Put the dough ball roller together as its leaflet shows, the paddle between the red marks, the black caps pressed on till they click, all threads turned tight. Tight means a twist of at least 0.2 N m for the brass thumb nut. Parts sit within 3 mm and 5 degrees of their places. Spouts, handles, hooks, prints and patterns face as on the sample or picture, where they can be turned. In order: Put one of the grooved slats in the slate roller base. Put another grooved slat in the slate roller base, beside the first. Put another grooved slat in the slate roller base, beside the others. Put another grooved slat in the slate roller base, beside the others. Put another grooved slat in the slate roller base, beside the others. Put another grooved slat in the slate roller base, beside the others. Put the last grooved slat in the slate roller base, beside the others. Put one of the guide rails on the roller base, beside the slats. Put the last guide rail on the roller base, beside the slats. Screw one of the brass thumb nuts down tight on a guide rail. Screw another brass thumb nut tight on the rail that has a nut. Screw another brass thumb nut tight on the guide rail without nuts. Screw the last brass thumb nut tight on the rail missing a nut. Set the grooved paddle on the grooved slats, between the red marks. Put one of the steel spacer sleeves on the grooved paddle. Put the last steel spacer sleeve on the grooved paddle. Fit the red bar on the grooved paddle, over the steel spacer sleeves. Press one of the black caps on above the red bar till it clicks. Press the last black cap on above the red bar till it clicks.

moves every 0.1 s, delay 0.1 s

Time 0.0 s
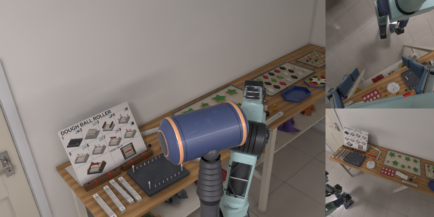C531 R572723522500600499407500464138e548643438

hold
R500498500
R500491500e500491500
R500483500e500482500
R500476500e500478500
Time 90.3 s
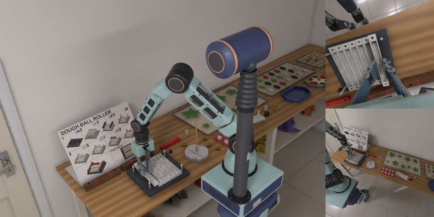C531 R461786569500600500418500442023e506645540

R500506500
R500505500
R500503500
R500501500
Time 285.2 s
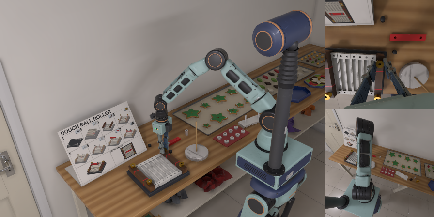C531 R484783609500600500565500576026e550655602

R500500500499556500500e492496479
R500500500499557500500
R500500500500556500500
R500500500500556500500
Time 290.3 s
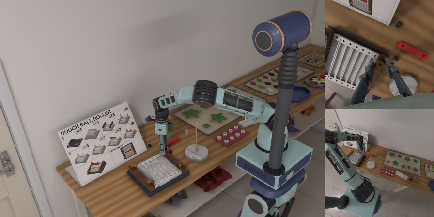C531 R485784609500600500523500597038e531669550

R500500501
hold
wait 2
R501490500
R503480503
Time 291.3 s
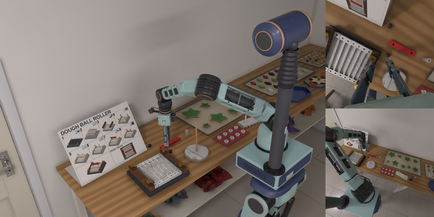C531 R491773617500600500519500598041e534664552

R527496532500496499500
R522499526500496499500
R524500526501495500500
R532500531501495500505
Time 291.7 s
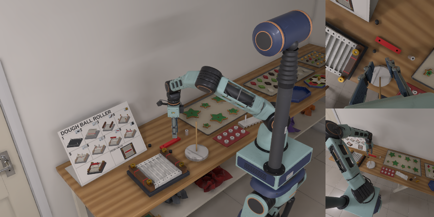C531 R502772630500600500512500599043e536660561

R542500535500494500500
R550500538500492500503
R556500537501492500500e511491529
R557500533501492499503
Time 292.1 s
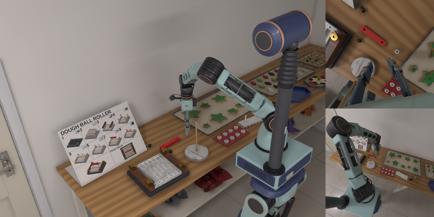C531 R521772645500600500501500600051e540655572

R559500531501492499500
R560500530500492500503
R563500528500492499500
R563500526501491499500
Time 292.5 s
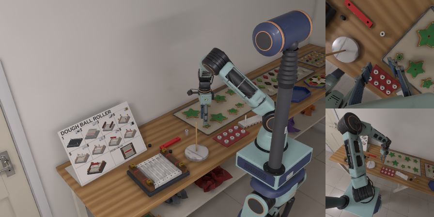C531 R547772659499600500490500599057e547651586

R562500524501491499503e520496529
R562500524500492499506e520498530
R562500524500492499500e522499531
R563499524501492500503e525500532
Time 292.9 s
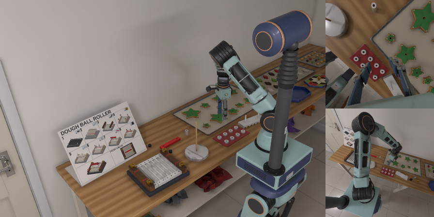C531 R573772669500600500477500597063e556649599

R563500523501492500500
R562501522501492499500
R560504522500492499500
R556506521500493499504
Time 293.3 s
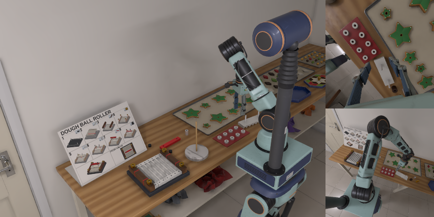C531 R600772679500600500465500594066e568649614

R546509517501494499500
R535512512501495499500
R520513507
R509513504
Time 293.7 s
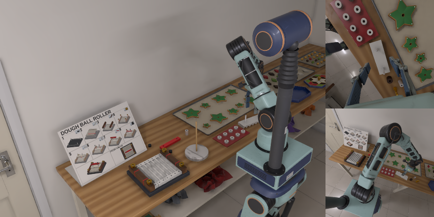C531 R618777686500600500457500590070e579654626

R502507502
hold
hold
R500500500
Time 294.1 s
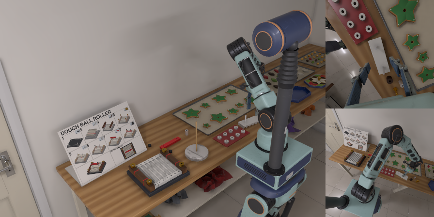C531 R619779686500600500457500590070e580656628

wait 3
R500511500500499500500
R500522500
R499528500500499500500
R499527501500498500500e500516512
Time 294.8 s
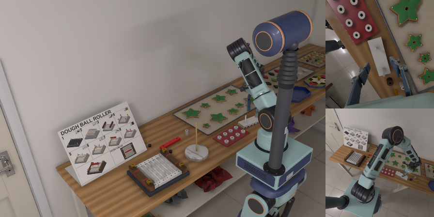C531 R619784686500600500457500590070e580658630

R499523500e500514511
R500519500e501511509
R500515500e502509507
R500512500e502507505
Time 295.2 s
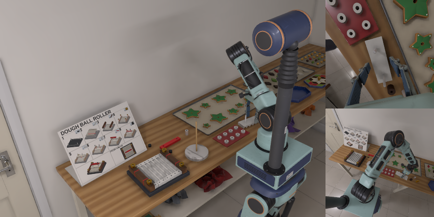C531 R619794686500600500455500589070e581664635

R500507500e501504503
hold
hold
hold
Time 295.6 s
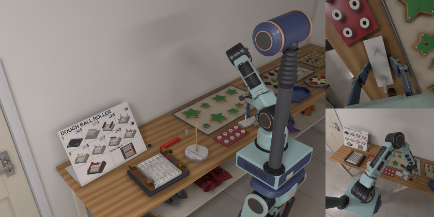C531 R619798686500600500455500589070e581666636

hold
hold
hold
R500500500500500500472
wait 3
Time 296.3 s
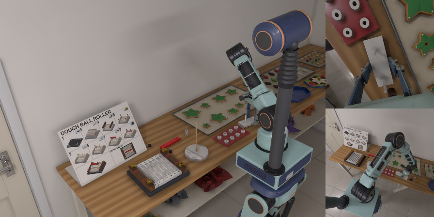C531 R619797687500600500455500589056e581666636

hold
hold
hold
hold
R500488500
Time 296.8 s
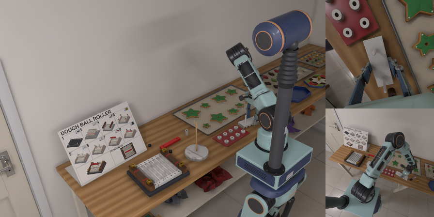C531 R619797686500600500455500589056e581666636

R500474500
R497458498
R491450496
R476458492
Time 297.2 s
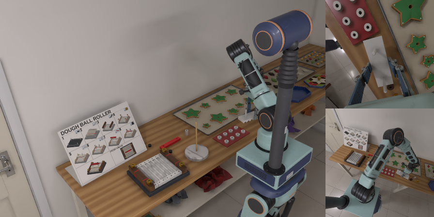C531 R618785686500600501455500589056e580660632

R461472486499499500500
R447486482499498500500e473487470
R439495479e470492469
R437500478500499500500e472494470
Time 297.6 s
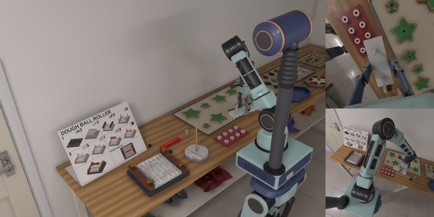C531 R600774680500600500454500589056e572650619

R437500478500498501500e475495470
R438499478499498501500
R436500477499498501500
R437500477
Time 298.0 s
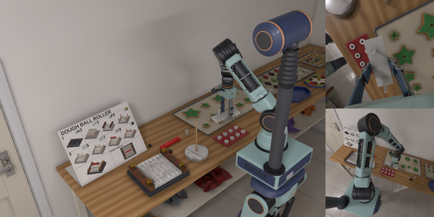C531 R573774670501600500452500588056e560648605

R437499477500499501500
R437499478500498501500
R438500478499498500500
R438500476e480510475
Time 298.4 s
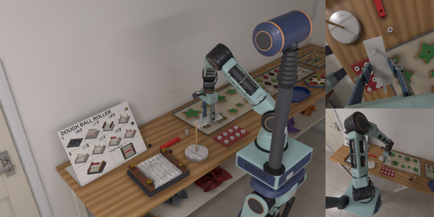C531 R546774660500600500450500586056e552649593

R438499474500498501500e481510474
R440499471e484509474
R442499468500498501500e485509475
R445499465
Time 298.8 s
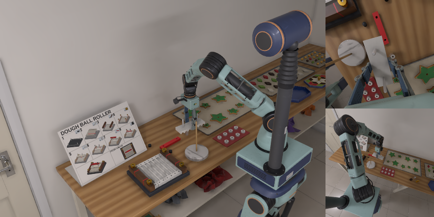C531 R520774648501600500448500585056e543653581

R447499461500498501500
R451499456
R455499452499498501500
R461499447e495506468
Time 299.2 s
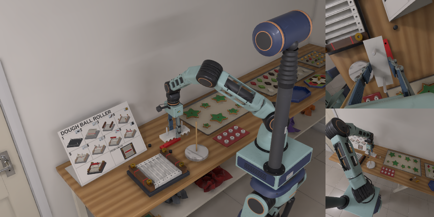C531 R498774631500600500446500584056e538657570

R467500443500499500500e497504465
R472500439500499500500e502501464
R476499438499498501500e505500466
R480499442e505501469
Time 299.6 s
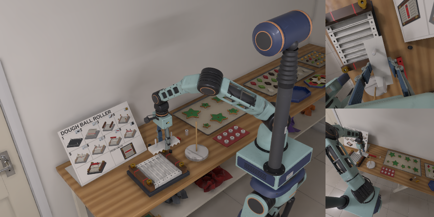C531 R484774605500600500444500583056e537659555

R482500446499499500500e505502472
R485503454500499500500e503504478
R489506465500499500500
R493508480
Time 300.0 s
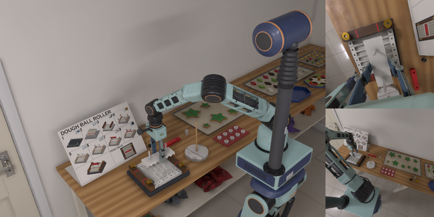C531 R477775584500600500443500582056e539660542

R497510492
R499507498
R500502500
hold
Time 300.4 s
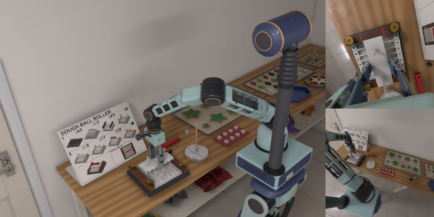C531 R475779580500600500443500582056e538662540

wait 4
R501503500
R501507500
R501509500
R500507499500499500500
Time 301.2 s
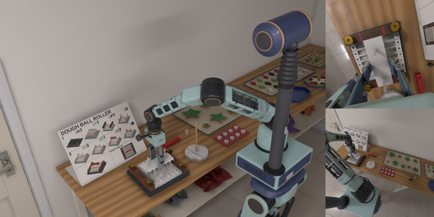C531 R476780580500600500443500582056e538663540

R500504499
hold
hold
hold
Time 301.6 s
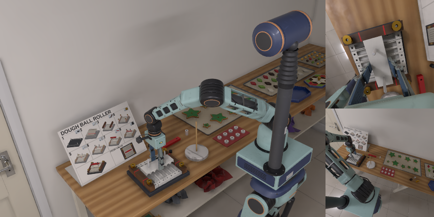C531 R476783580500600500442500581056e537664540

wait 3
R500500500501501499500
R500502500
R500505500
R500506500
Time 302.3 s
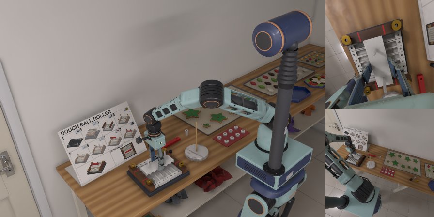C531 R476783580501600501443500582056e537665540

R500504500
hold
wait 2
R500504500
R500509500
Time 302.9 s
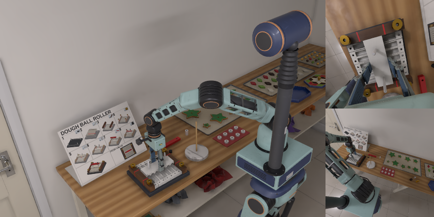C531 R476785580501600501443500582056e536666540

R500507500
hold
hold
R500501500500500500510
